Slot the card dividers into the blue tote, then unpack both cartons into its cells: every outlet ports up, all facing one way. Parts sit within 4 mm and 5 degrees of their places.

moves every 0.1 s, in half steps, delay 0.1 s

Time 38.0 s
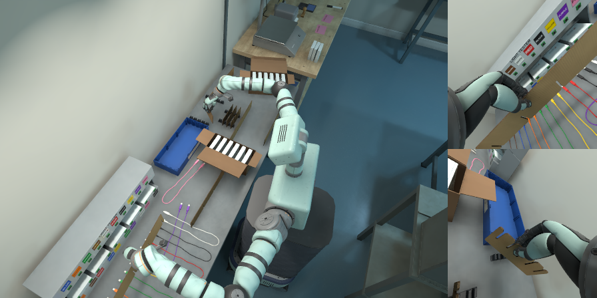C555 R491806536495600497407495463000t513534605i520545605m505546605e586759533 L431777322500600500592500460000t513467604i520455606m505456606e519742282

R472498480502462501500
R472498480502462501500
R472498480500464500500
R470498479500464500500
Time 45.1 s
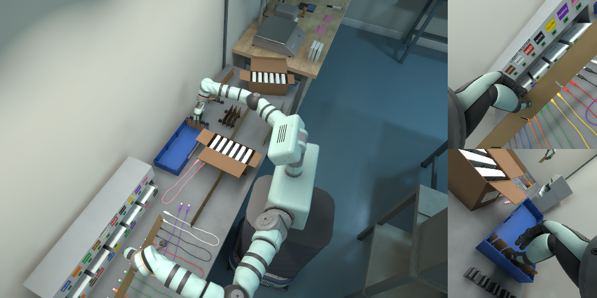C555 R477815527496600497451495413013t513526605i520552606m506552605e556771523 L431777321500600500592500460000t512466604i519455606m505456606e519742282

R533498515499534502500
R535498516498536499500
R536498514498536499500
R534498513498536499500
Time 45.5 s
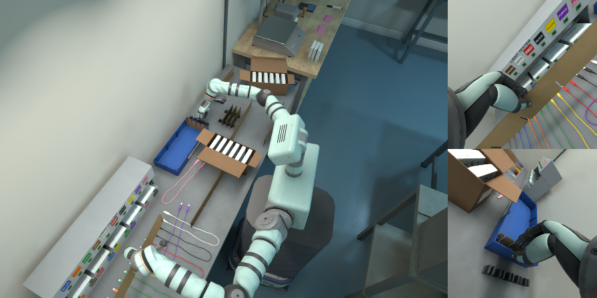C555 R483815530495600498433495425013t513527605i520552606m506552605e570771530 L431777322500600500592500460000t512466604i519455606m505456606e519742282

R533498515498534501500
R535498516499534502500
R535498516500536500500
R533498515498536499500
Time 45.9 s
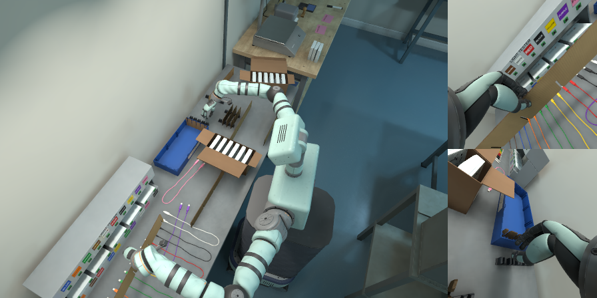C555 R491815534494600499414494449013t513527605i520552606m506552605e583767533 L431777322500600500592500460000t512466604i519455606m505456606e519742282

R534498513498534499500
R536498514498534499500
R533498515498536499500
R533498515500536500500
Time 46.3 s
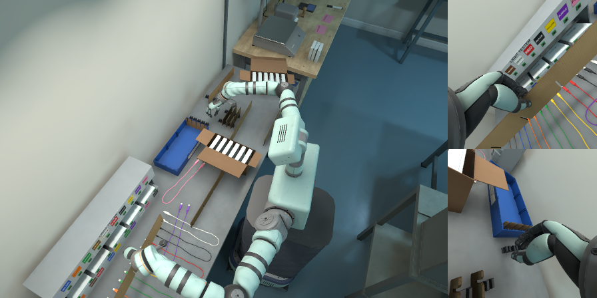C555 R498815537494600500404494474013t513527605i520552606m506552605e594760534 L431777322500600500592500460000t512466604i519455606m505456606e519742282

R534498513500534500500
R534498513500534500500
R535498516498536499500
R533496515498536499500
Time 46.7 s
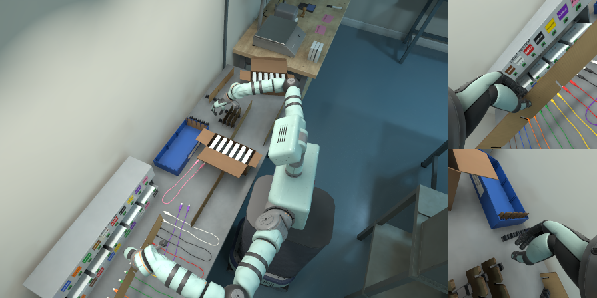C555 R505815541494600501400494501013t513527605i520552606m506552605e601752533 L431777322500600500592500460000t512466604i519455606m505456606e519742282

R534498513500536500500
R534498513500536500500
R534498513498534499500
R530498512498532499500
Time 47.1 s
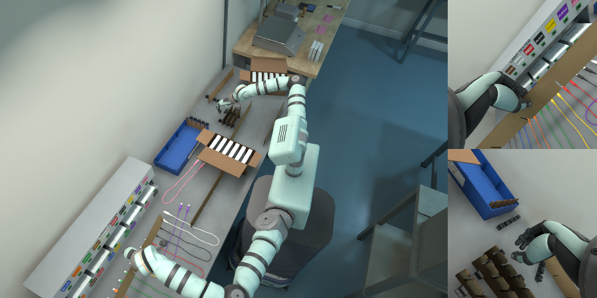C555 R512815544495600502404494528013t513527605i520552606m506552605e605746531 L431777322500600500592500460000t512466604i519455606m505456606e519742282

R526496511500528500500
R518496509500520500500 Lt501491497
R513498506500512500500
R508498502500506500500
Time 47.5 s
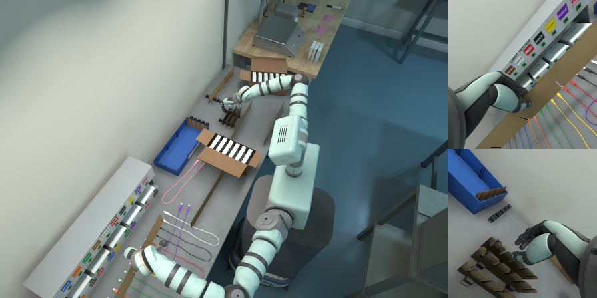C555 R517815547495600502411495545013t513527605i520552606m506552605e608743530 L431777322500600500592500460000t512466604i519455606m505456606e519742282

hold
hold
hold
hold
R504506499
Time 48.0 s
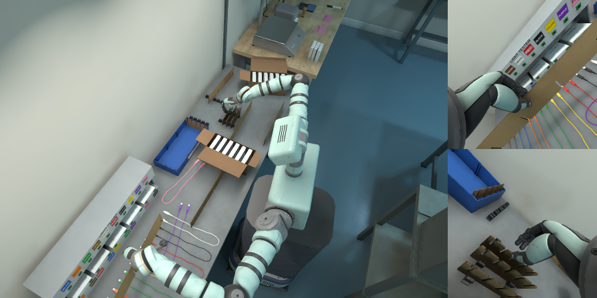C555 R518815547495600502413495549013t513527605i520552606m506552605e608742530 L431777322500600500592500460000t513466604i519455606m505456606e519742282

R505516497
R505522497
R505524497
R504520499500502500500
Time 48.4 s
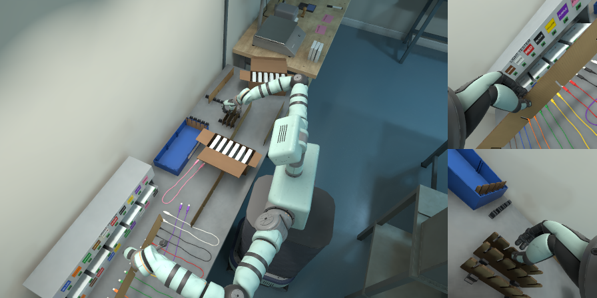C555 R518820547495600502413495549013t513527605i520552606m506552605e608744530 L431777322500600500592500460000t513466604i519455606m505456606e519742282

R502516499
R502508499500500500500
hold
hold
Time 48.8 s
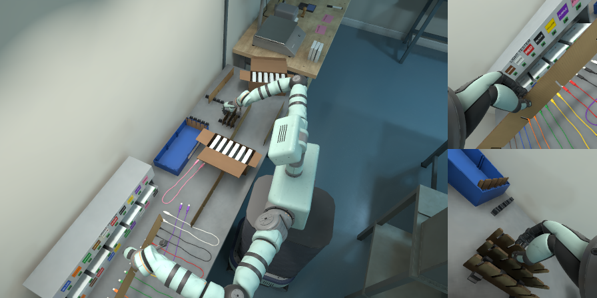C555 R519823547495600502413495549012t513527605i520552606m506552605e607746531 L431777322500600500592500460000t513466604i519455606m505456606e519742282

R502498501t500503500i500496500m500498500
Rt500505500i500494500m500496500
Ri500494499m500496500
Rt500505500i500493499m500495500
Rt500505500m500495500
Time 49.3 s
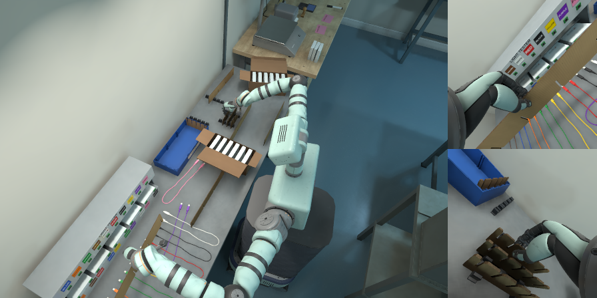C555 R519823547495600502413495550004t513531605i520547606m506549605e607746531 L431777322500600500592500460000t513466604i519455606m505456606e519742282

Rt500505500i500499500m500495500
Rt500502499i500499499m499499499
Rt501506498i499497499m499498499
Rt501509496i499495498m499497497
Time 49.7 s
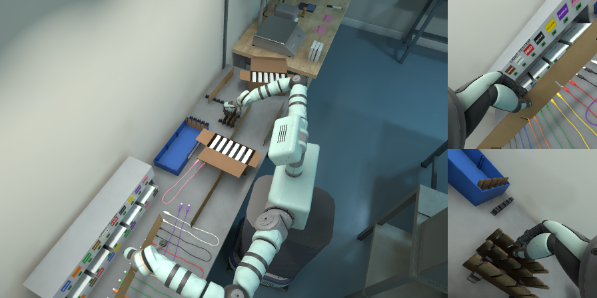C555 R519823547495600502413495549000t513533605i520545605m506546606e607746531 L431777322500600500592500460000t513466604i519455606m505456606e519742282

Rm500496498
Ri499495498
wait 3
R502494499
R502484499
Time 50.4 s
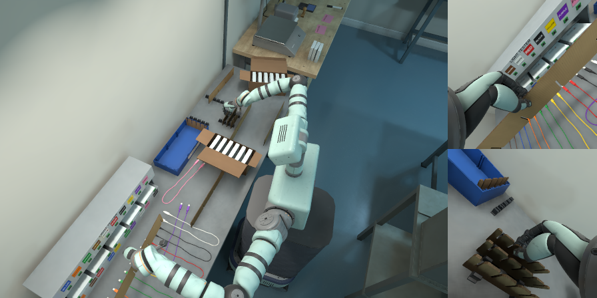C555 R519823547495600502413495550000t513533604i521544605m506546605e607746531 L431777322500600500592500460000t513466604i519455606m505456606e519742282

R502470499
R502454499
R502440499
R502432501
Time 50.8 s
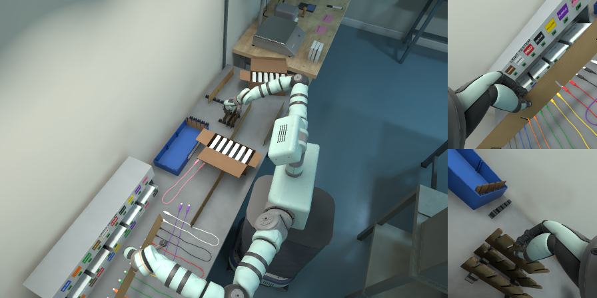C555 R519817547495600502413495550000t513533604i521544605m506546605e608743530 L431777322500600500592500460000t513466604i519455606m505456606e519742282

R500428500
R502418499
R501406498
R495406495500494500500
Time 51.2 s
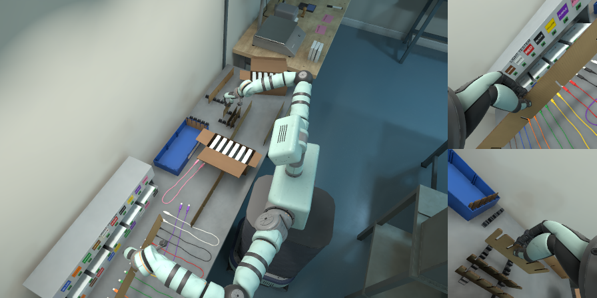C555 R519802547495600502413495550000t513533604i521544605m506546605e611735527 L431777322500600500592500460000t513466604i519455606m505456606e519742282

R491416489500488500500
R480440482500482500500
R470464475500474500500
R462482471500468500500
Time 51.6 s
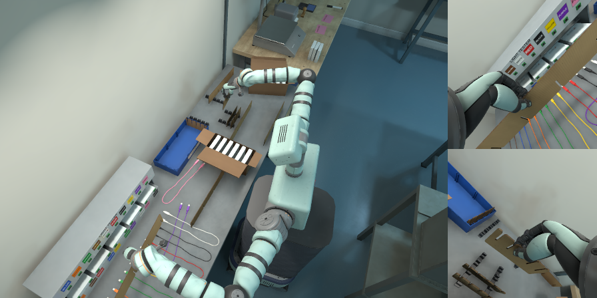C555 R516784544495600502409495542000t513534604i521544605m506546605e612732525 L431777321500600500592500460000t513466604i519455606m505456606e519742282

R459492468499466502500
R458498465499464502500
R458496464500464500500e457538519
R460498464500464500500e452534516
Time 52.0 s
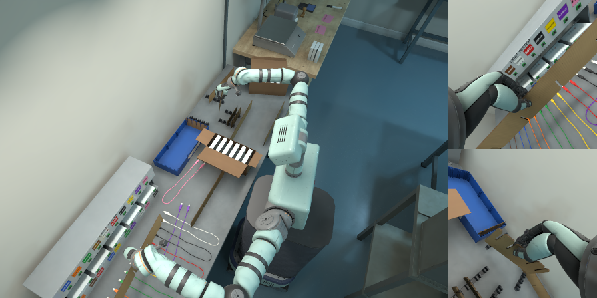C555 R507782537495600501402495518000t513534604i521544605m506546605e606740530 L431777322500600500592500460000t513466604i519455606m505456606e519742282

R458498464499464502500
R458498465499464502500 Lt499492497i500503499m500505497
R458496465500464500500
R458498465500464500500
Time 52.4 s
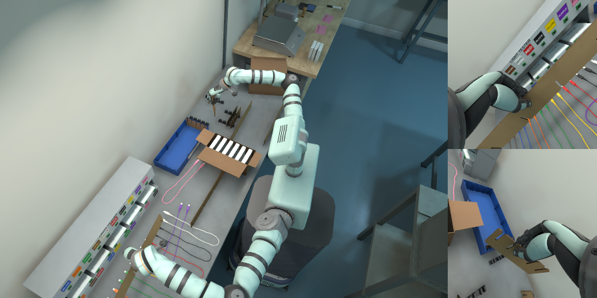C555 R497782529495600499401495490000t513534604i521544605m506546605e595747533 L431777322500600500592500460000t513466604i520455606m505456606e519742282

R458498465500464500500
R458496465500464500500
R458496465499466502500
R460498464499466502500
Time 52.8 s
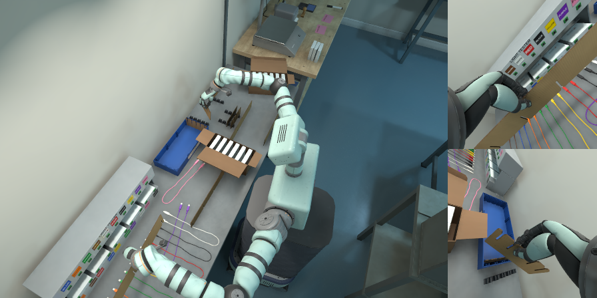C555 R487782522496600497407495463000t513534604i521544605m506546605e581755533 L431777322500600500592500460000t512467604i520455606m506456605e519742282

R460498464502464501500
R458498465502464501500
R458496465499464502500
R458496464499464502500
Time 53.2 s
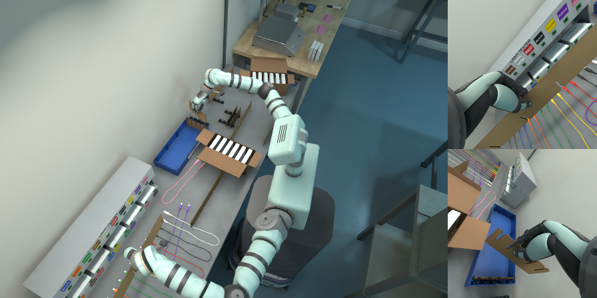C555 R477782514496600497421495439000t513534604i521544605m506546605e566759529 L431777322500600500592500460000t512467604i520455606m506456605e519742282

R460500464500466500500
R462510467500468500500 Lt500491497
R466522472500470500500
R477548479502478501500
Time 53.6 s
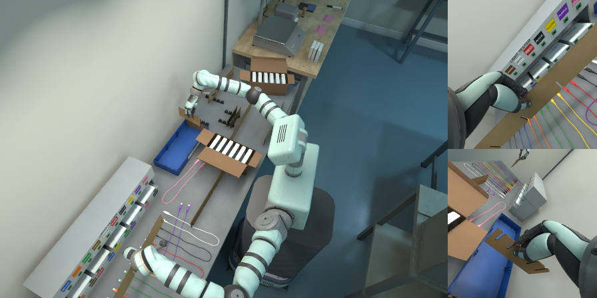C555 R468784506497600495440494420000t513534604i521544605m506546605e551761521 L431777321500600500592500460000t513467604i520455606m506456605e519742282

R485572486501486502500
R495580495
R502574501
R504556501500500500500
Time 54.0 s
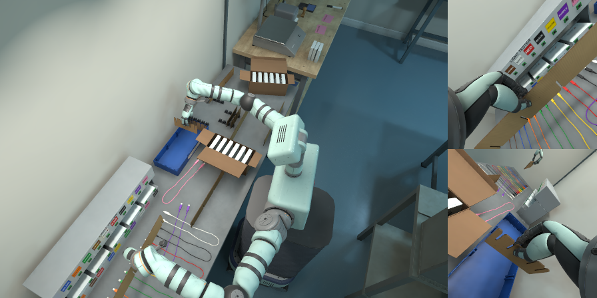C555 R464798502497600495450495414000t513534604i521544605m506546605e545768516 L431777321500600500592500460000t513466604i520455606m506456605e519742282

R504534499
R504514499
R502502501
R502498501
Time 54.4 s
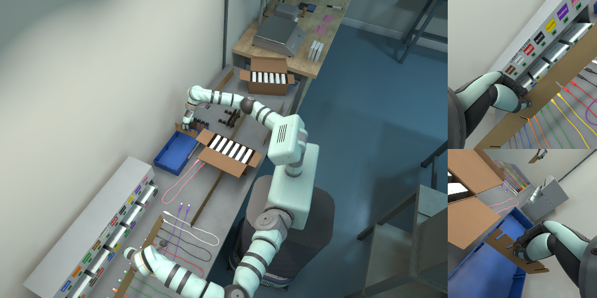C555 R464807502498600495450495414000t513534604i521544605m506546605e546773516 L431777321500600500592500460000t513466604i520455606m506456605e519742282

hold
hold
hold
Ri498494498m499496498
R504502501502500499500
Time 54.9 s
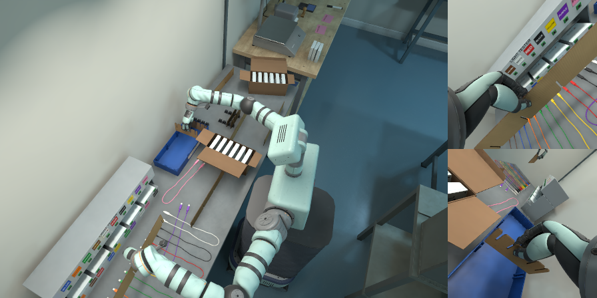C555 R464807502498600495450495414000t513534604i521544605m506546605e546773516 L431777321500600500592500460000t513466604i520455606m506456605e519742282

R502510499505502497500 Lt501491497
R502516499505504497500
R502518499
R502516501
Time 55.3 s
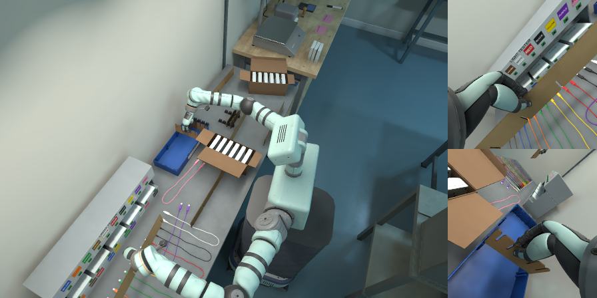C555 R464810502499600498449498414000t512533604i520544605m505546605e546773516 L431777321500600500592500460000t513466604i520454606m506456605e519742282

R504514501
R504508501
R502502501
hold
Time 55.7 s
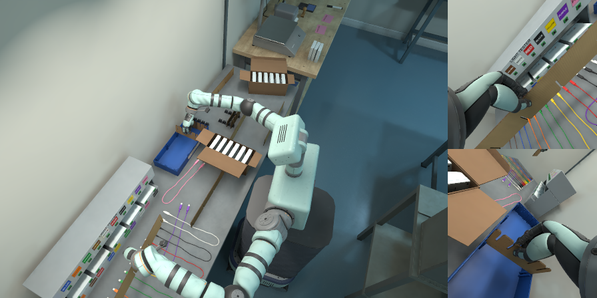C555 R464813502499600498448498414000t513533604i520544605m505545605e546775515 L431777321500600500592500460000t513466604i520454606m506456605e519742282

R501500502
hold
hold
hold
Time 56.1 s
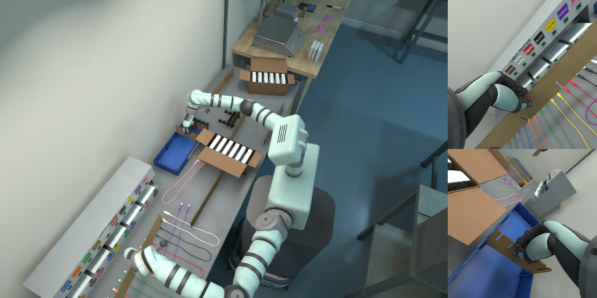C555 R464813502499600498448498414000t513533604i520544605m505545605e546775515 L431777321500600500592500460000t513466604i520454606m506456605e519742282

R502496501
hold
hold
R504496499500502500500
hold
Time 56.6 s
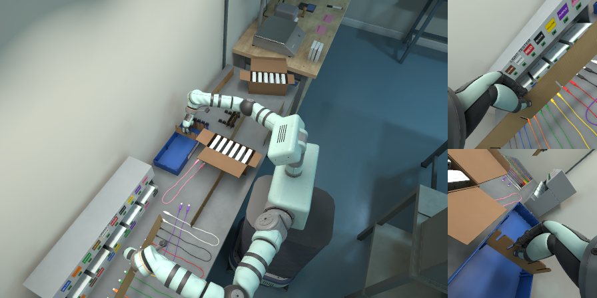C555 R464813502499600498448498414000t513533604i520544605m505545605e546775515 L431777321500600500592500460000t513466604i520454606m506456605e519742282

R504496499502502499500
R502496499
R502496499501500498500
R502498501499500498500
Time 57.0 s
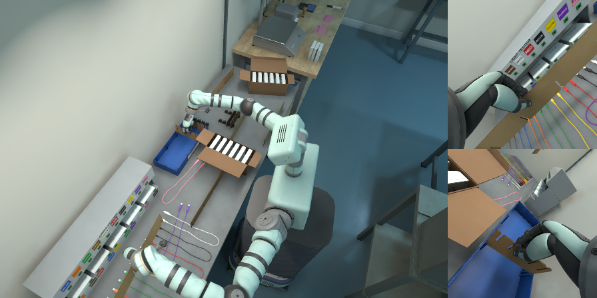C555 R464813502500600499447499415000t512533604i520544605m505546605e546775516 L431777321500600500592500460000t513466604i520454606m506456605e519742282

R500498500499500498500
R502498501499500498500
R501498502499500498500
R501498502497500497500
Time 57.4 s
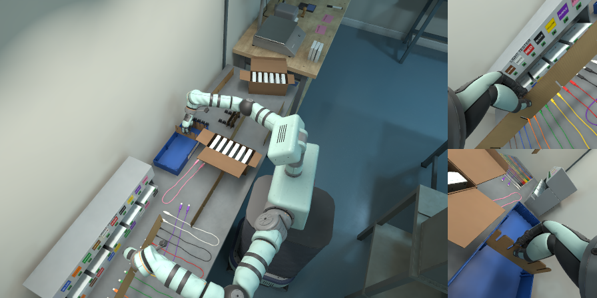C555 R464813502502600498447500415000t512533604i520544605m505545605e545775515 L431777321500600500592500460000t513466604i520454606m506456605e519742282

R502496501497500497500
R502496501499500496500
R500498500
R500498500499500498500
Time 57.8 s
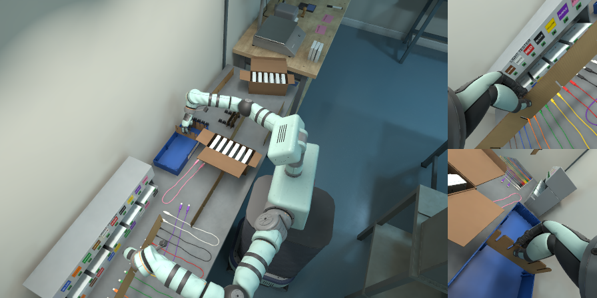C555 R463813502504600497447499415000t512533604i520544605m505545605e543774513 L431777321500600500592500460000t513466604i520454606m506456605e519742282

R502498501499500498500
hold
hold
hold
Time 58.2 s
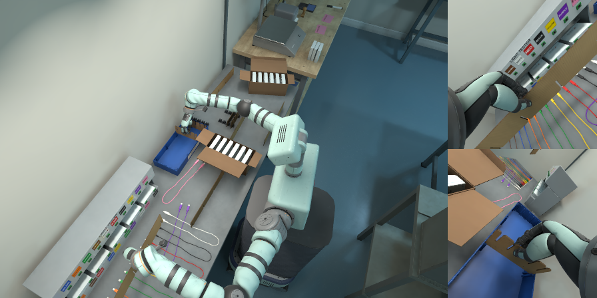C555 R463813502507600496447500415000t512533604i520544605m505546605e541773512 L431777321500600500592500460000t513466604i520454606m506456605e519742282

hold
R504506501499500502500
R504518501499500504500
R504530501499500504500
R504536501
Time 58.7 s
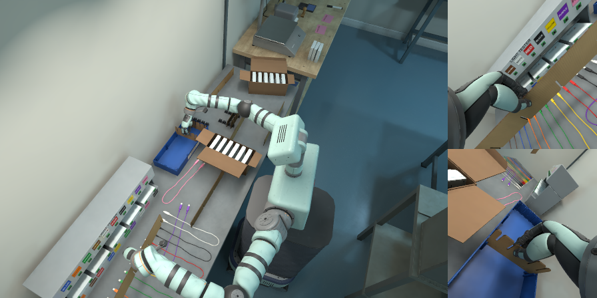C555 R463817503505600496447499415000t512533604i520544605m505546605e542775512 L431777321500600500592500460000t513466604i520454606m506456605e519742282

R504532501
R504522501t501506498i499496498m500497499
R504510499t500502500i500499500m500499500
R504502499t500499500i500501500m500501500
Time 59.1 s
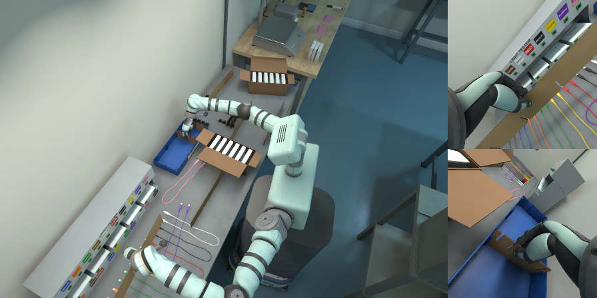C555 R463823503505600495447499415000t512533604i520544605m505545605e542779511 L431777321500600500592500460000t513466604i520454606m506456605e519742282

Rt500499500i500502500m500502500
Rt500498500i500502500m500502500
Rt500498500i500503500m500503500
Rt500495500i500506500m500505500
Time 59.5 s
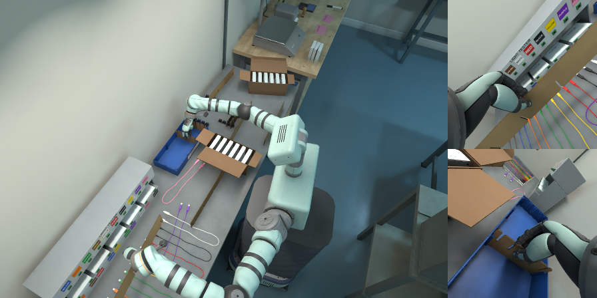C555 R463824503505600496447499415003t512531605i520546605m505547605e542779511 L431777321500600500592500460000t513466604i520454606m506456605e519742282

Ri500506500m500504500
Rt501497500
hold
R502494501
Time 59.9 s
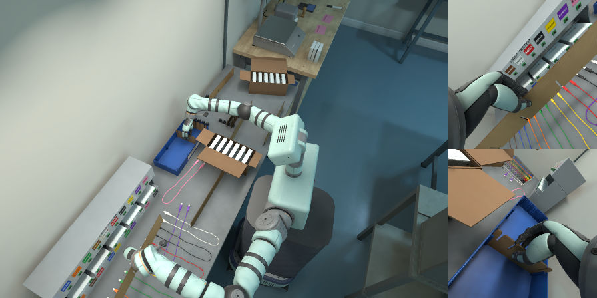C555 R463823503505600496447499415012t512527605i520552605m505552605e542779511 L431777321500600500592500460000t513466604i520454606m506456605e519742282

R502484501
R504472501
R510466503499504502500e508482515 Lm499504499
R518466509499510502500
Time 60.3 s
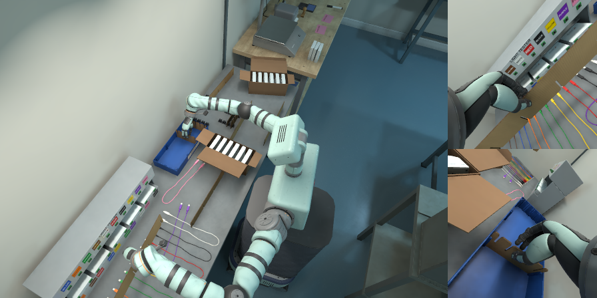C555 R463820503504600496447499415013t513527605i520552605m505552605e542778512 L431777321500600500592500460000t513466604i520454606m506456605e519742282

R530478519500518500500
R539490525500524500500
R546496529499530502500
R552496531499534502500
